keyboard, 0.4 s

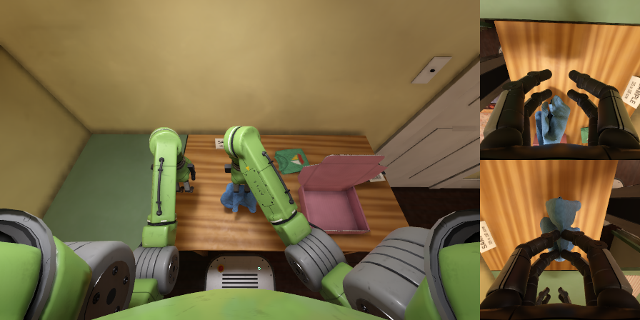R 6 606 282, 0 100 1, 0 1 -100, 0, tips 18 -6 147, 18 9 147, -18 7 146, -18 -8 147. L -205 644 307, 0 100 1, 0 -1 100, 25, tips 18 21 146, 18 -21 147, -18 -21 146, -18 21 147. Base. Head 0 57. Camera 850, 0 84 54, 100 0 0

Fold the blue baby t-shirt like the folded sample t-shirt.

R> f7 s28 i3
